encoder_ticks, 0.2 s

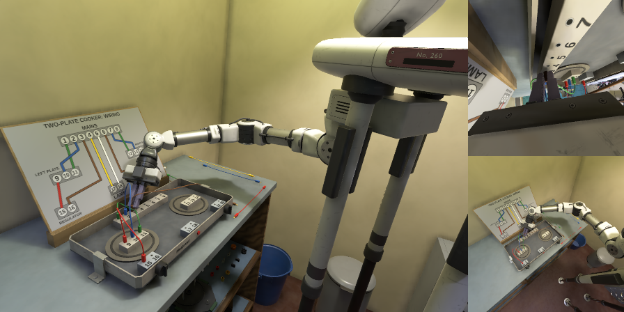R joints -9 83 -93 73 126 -64 -69, 549 543 68, -53 46 -71, -64 -76 -1, 7. Torso joints 674. Base. Camera -227 710 539, 77 -53 -35, -54 -84 9
1946,2997,988,2881,3477,1324,1261,7,674,0,0,2048

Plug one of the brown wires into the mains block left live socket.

1946,2996,989,2881,3477,1324,1261,22,674,0,0,2048
